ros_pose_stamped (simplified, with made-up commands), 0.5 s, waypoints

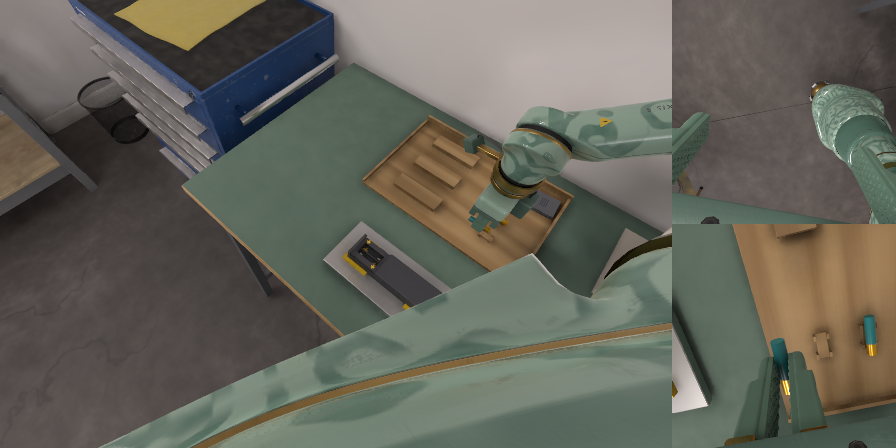R 266 -394 955, 1 -1 -100, 41 -91 1, 9. L 327 492 1335, 0 0 -100, 0 -100 0, 110. Base. Head -23 60. Camera 91 -26 1481, 46 -20 -87, -40 -92 0
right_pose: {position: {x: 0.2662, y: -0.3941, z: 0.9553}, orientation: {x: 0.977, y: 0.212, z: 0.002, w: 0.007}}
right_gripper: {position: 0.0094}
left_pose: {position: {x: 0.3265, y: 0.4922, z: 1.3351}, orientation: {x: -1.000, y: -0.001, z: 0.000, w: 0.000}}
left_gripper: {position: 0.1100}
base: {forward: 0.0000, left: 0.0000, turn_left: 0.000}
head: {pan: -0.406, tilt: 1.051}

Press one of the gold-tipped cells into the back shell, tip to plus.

right_pose: {position: {x: 0.2937, y: -0.2330, z: 0.9598}, orientation: {x: 0.977, y: 0.214, z: 0.002, w: 0.005}}
right_gripper: {position: 0.0072}
left_pose: {position: {x: 0.3278, y: 0.4923, z: 1.3347}, orientation: {x: -1.000, y: -0.001, z: 0.000, w: 0.000}}
head: {pan: -0.405, tilt: 1.050}
